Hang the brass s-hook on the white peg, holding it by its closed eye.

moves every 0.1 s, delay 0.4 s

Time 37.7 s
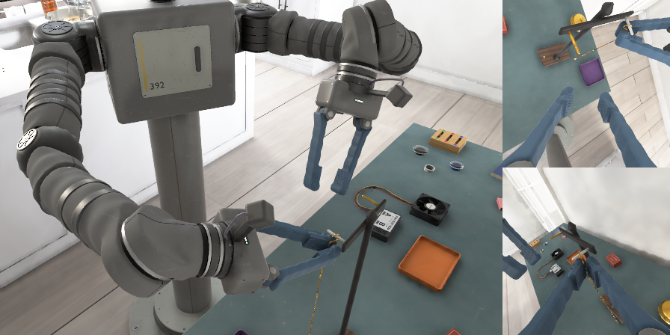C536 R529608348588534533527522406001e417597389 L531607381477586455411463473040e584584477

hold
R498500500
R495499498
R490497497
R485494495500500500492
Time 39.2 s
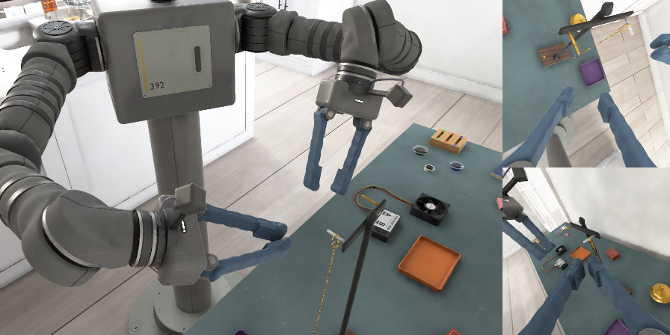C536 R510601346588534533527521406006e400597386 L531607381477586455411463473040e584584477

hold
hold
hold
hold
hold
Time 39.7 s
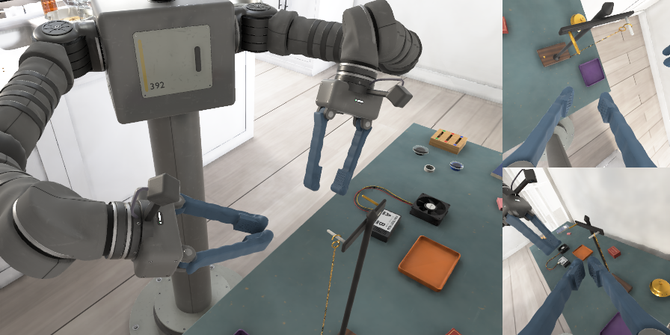C536 R505599346588534533527522406006e394597385 L531607381477586455411463473040e584584477

hold
hold
hold
hold
hold
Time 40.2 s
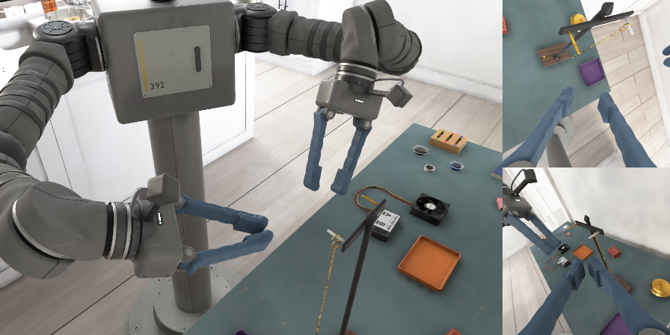C536 R505599346588534533527522406006e394597385 L531607381477586455411463473040e584584477

hold
hold
hold
hold
hold
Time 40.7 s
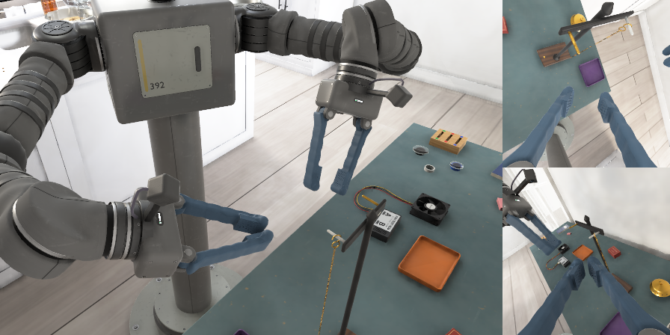C536 R505599346588534533527522406006e394597385 L531607381477586455411463473040e584584477

hold
hold
hold
hold
hold
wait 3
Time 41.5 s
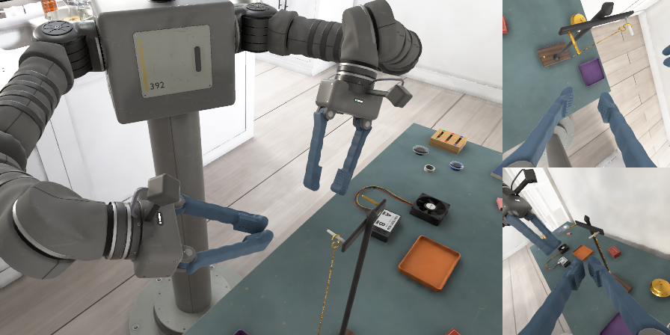C536 R505599346588534533527522406006e394597385 L531607381477586455411463473040e584584477

hold
hold
hold
hold
hold
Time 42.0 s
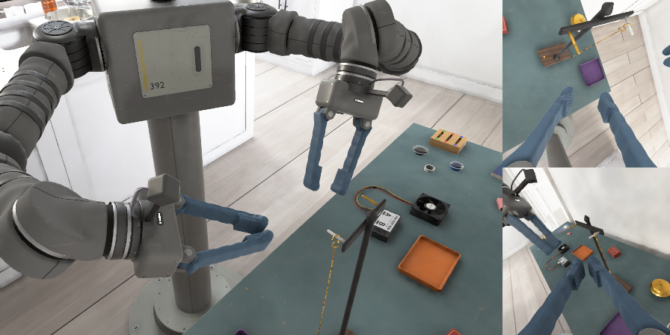C536 R505599346588534533527522406006e394597385 L531607381477586455411463473040e584584477

done
